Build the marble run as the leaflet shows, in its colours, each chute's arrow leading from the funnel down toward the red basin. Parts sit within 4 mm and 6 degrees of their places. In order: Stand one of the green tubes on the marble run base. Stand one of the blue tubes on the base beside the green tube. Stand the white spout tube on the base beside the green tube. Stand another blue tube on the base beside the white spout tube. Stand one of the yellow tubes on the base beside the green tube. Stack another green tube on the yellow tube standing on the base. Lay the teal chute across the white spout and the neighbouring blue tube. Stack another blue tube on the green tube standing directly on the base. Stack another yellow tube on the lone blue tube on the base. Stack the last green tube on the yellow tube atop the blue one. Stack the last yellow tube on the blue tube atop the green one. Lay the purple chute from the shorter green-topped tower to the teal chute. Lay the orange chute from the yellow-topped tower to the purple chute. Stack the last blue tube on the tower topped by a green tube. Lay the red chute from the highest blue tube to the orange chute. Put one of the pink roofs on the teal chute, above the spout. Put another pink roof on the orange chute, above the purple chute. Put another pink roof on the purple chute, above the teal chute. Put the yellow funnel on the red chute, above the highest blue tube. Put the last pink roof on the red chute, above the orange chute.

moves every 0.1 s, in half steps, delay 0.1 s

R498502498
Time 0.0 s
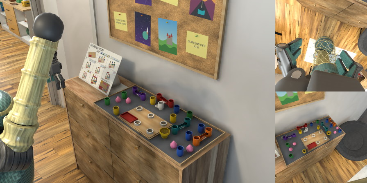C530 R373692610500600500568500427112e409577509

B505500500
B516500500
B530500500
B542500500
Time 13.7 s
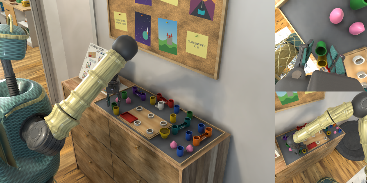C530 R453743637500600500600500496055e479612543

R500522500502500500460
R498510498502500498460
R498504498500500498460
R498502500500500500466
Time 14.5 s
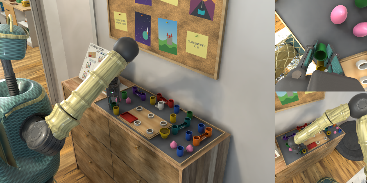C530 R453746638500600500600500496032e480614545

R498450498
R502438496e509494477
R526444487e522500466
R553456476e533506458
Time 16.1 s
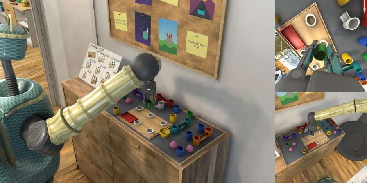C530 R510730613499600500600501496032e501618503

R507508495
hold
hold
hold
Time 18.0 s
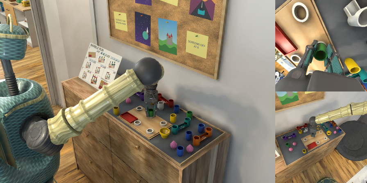C530 R512743611500600500600500496032e504623506

hold
R498496498
R496484498
R498470498
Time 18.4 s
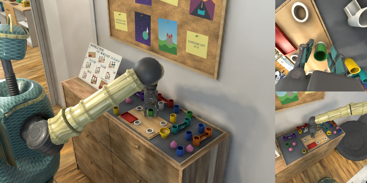C530 R512743611500600499600500496056e504623506

R500450500
R506436503e499494494
R531444512e505510505
R560462523e509524523
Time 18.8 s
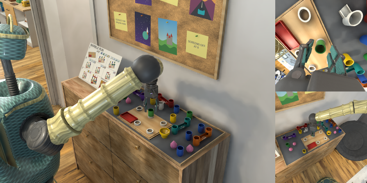C530 R513733611500600500600500496056e502620503

R583484532500500500500e515540540
R596498538e520550551
R598510538e521560561
R594518536e520564565
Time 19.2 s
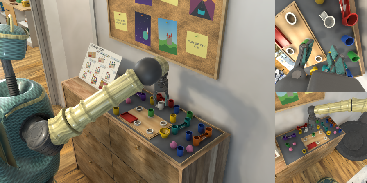C530 R530728618499600500600501496056e505625507

R587526533e516566564
R573530527e513562562
R546528520e510554550
R523520511e506538535
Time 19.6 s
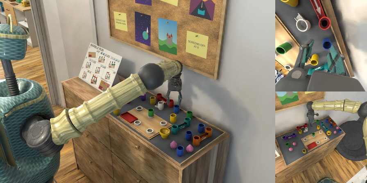C530 R550733626499600499600501496056e508636517

R508510503
hold
hold
hold
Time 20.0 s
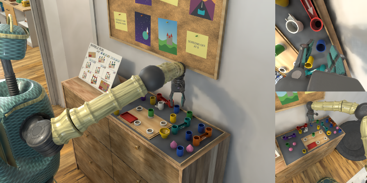C530 R554735627499600500600500496056e509638520

hold
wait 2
R498512498
R498526498
R498542498
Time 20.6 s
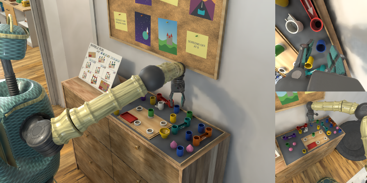C530 R554736627500600500600500496056e509639520

R498548498
R498540500
R498524500500500498460
R498510498500500498460
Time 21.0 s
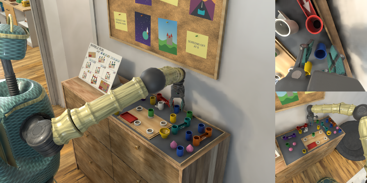C530 R554745627500600500600500496056e510642521

R496504498500500500460
R498500498502500500461
R498500500
R498500500500500500500
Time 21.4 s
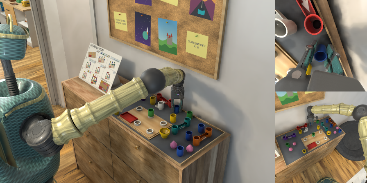C530 R554747627500600500600500496034e510643521

hold
hold
R494490499500504500500
R486476498500510500500e499506512
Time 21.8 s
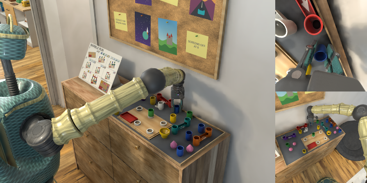C530 R554747627500600500600500496034e510643522

R466462500500520500500e491488509
R443454503500534500500e482470512
R423450507500548500500e474456517
R408454507500560500500e465448522
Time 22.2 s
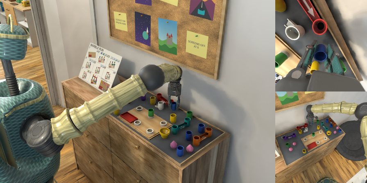C530 R547740627500600500598500480034e507636520

R403460506498570500500e458446527
R398464508500574502500e453446535
R398472508500576502500e449446538
R396478508500574500500e445450542
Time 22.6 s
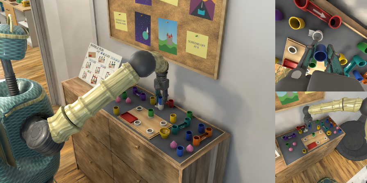C530 R526731629500600500576500435034e497620522

R396484508500568500500e444456544
R401492506500562502500e444464546
R415504506500548502500e454478547
R433514506500534502500e469492543
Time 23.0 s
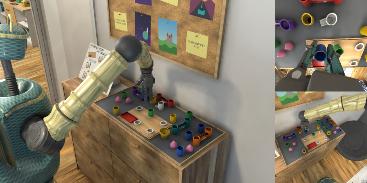C530 R504727631501600500532500405034e482605528

R459520503500520500500e488506535
R480520500500512500500
R492512497
hold
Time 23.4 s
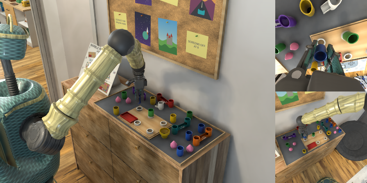C530 R494731632500600500514499401034e476602533

R498500500
hold
hold
hold
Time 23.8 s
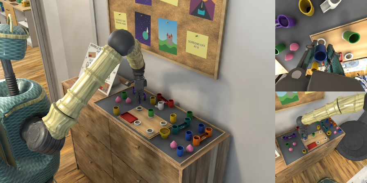C530 R494731632500600500514500401034e476602533

R498500498
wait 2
R498514498
R500530498
R500544500
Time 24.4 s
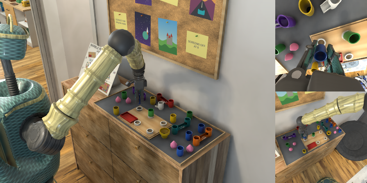C530 R494732632500600500514500401034e476603534

R500546500
R498536498
R498524498e518532518
R498516498
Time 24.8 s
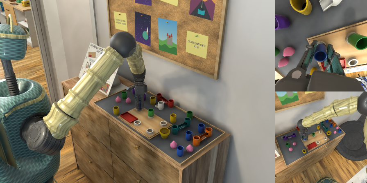C530 R495741632500600499514499401034e478606538

R498514498
hold
hold
R498504498500500500521
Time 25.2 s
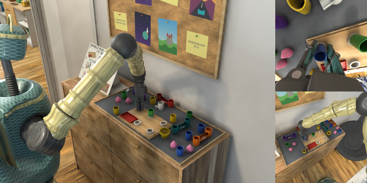C530 R494743632500600500514500401034e479608539

R498502498
hold
R496494500
R496484500
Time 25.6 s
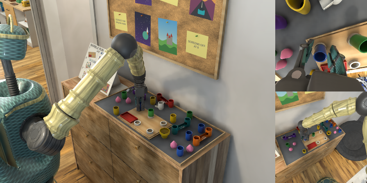C530 R495744632500600500514500401055e479608538

R498472500
R508456501
R522444503
R552448506e527520489
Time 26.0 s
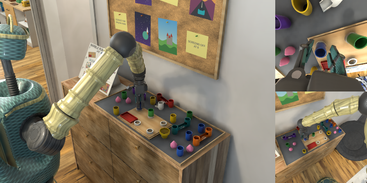C530 R496736632500600500514500401055e477604535

R579464512e543540497
R599484514e545554511
R601498516e544562521
R589508515e541566525
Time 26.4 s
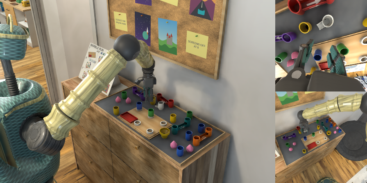C530 R512729635500600500514500401055e483609533

R571516511e535562528
R548520506
R526518503
R508510501
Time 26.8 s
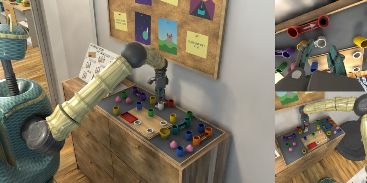C530 R528732637499600499514499401055e490618535

R498504500
hold
hold
hold
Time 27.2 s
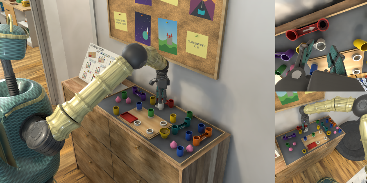C530 R529733638500600500514500401055e490619536

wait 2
R498510500500504500500
R500522500500508500500
R500536500500510500500
R498544498500512500500
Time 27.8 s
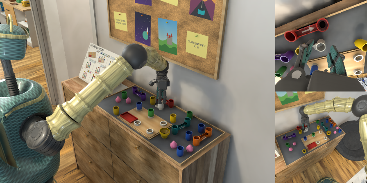C530 R530737638500600500510500400055e490621538

R496536498
R496522500500502498460
R498510500500500498460
R498504498500500500460
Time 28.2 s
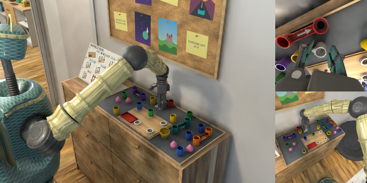C530 R530743638500600499505499400054e490622540

R498502498500500500464
hold
hold
R498490496e509518505
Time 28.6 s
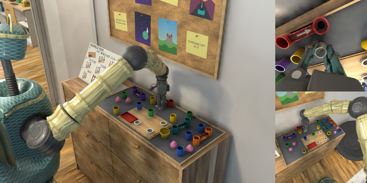C530 R530743638500600499505499400032e490622540

R495474493500502500500e506508497
R482450482
R468434466500504500500
R454434448500508500500
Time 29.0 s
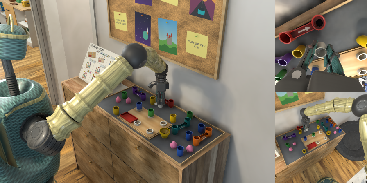C530 R528736635500600500504500400032e489619536

R445444435500512500500e481450453
R440458428500514502500e482454451
R437468424498514502500e477454455
R433476421498514502500e475458459
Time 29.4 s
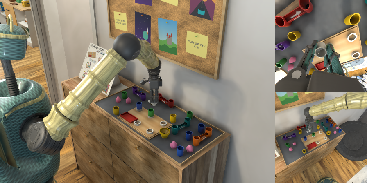C530 R516725621500600501495501400032e483603523

R431482421498514502500e473462458
R431492419498514500500e474466463
R433502419498512500500e478470467
R440516430498508502500
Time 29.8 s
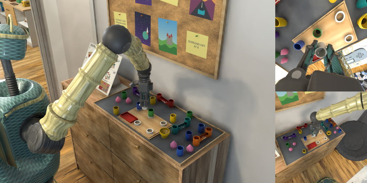C530 R501722603501600500484500401032e474591511

R452524446498506502500
R470526466
R484524482
R495514493
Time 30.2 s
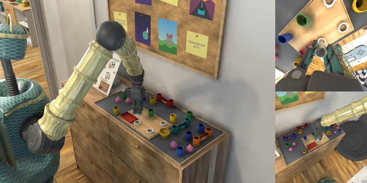C530 R492726593500600499481499402032e469586506

hold
hold
hold
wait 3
R496510498502498500500
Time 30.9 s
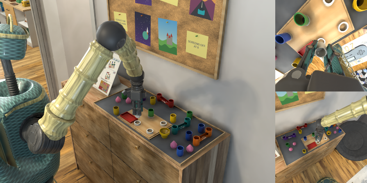C530 R492727593500600499481499402032e469586507

R494522497502494500500
R494536497500490500500e529530526
R496542500500488500500e533534530
R496538500500492498500e529530530
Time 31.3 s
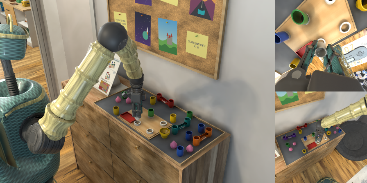C530 R491733593500600499486499401032e472589509

R496528500e521524529
R496520500e517520524
R498516498e518520520
R498512498e516518518
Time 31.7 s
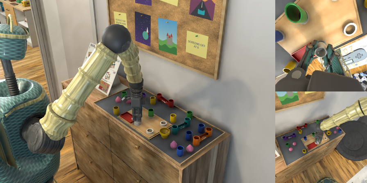C530 R491739593500600500489500401032e474591513

R498510500e516518516
Re514518516
hold
hold
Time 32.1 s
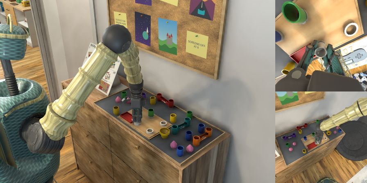C530 R491740593500600499489499401032e474591513

hold
R498504500502500500523
R498502500
R498500498
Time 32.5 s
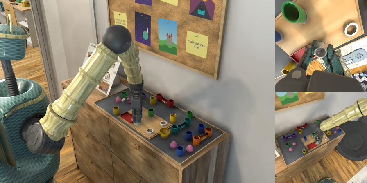C530 R491740593500600499489499401044e474591513

R498494498
R496484500
R498472498500498500500
R505460491500496500500
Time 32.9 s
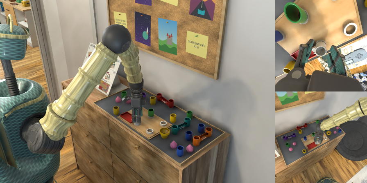C530 R491738593500600500489500401055e474591512

R517454478500494500500
R538464454500488500500
R557478430500482500500e541520424
R566488417500476500500e551532415
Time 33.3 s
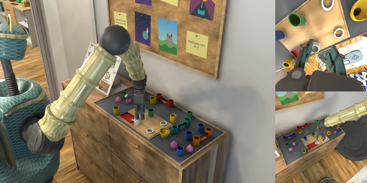C530 R498729586500600500496500400055e474588500

R571494414498472500500e551538415
R569498416498470500500e548542419
R568502418498468500500e546544423
R571506416498466498500e541548424
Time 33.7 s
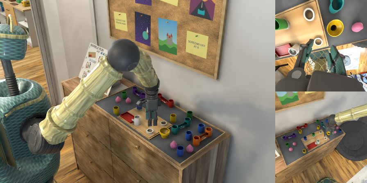C530 R513728567499600500518500402055e482594477

R571508414500466498500
R569510414500468500500
R569510416498468500500e532552437
R570514418498470498500e532556439
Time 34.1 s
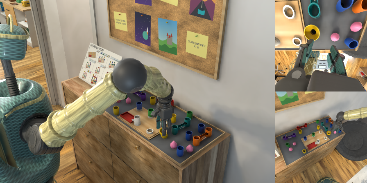C530 R529730549499600501543501410055e488603456

R568516418498472498500e526554449
R561518425498478498500e521548462
R552520436498484498500e521542476
R536516456498490498500
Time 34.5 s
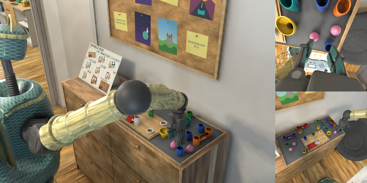C530 R544734532499600501559501419055e491615439

R519512476498494498500
R507508489
hold
hold
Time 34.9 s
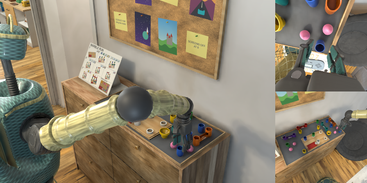C530 R548736527500600500563500422055e492619435

R496498500500500500500
hold
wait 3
R496508502
R494520503
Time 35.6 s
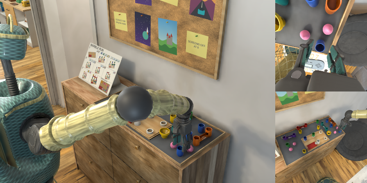C530 R548736527500600500563500422055e492618435

R494538501
R496548500e531524530
R498540498
R498524498500500500460
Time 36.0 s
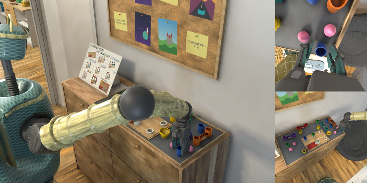C530 R548745528500600500563500422055e496621438

R496510498500500500460
R496504500500500498460
R496502500500500498466
hold
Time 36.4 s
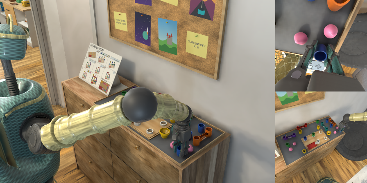C530 R548747528500600500563500422033e496621439

hold
hold
hold
R498490500
R494474503
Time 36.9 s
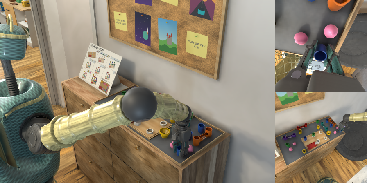C530 R548746528500600500563500422033e496621439

R482454516e498488516
R468438532500500500500e495480526
R454442551e497470544
R444452566e499466560
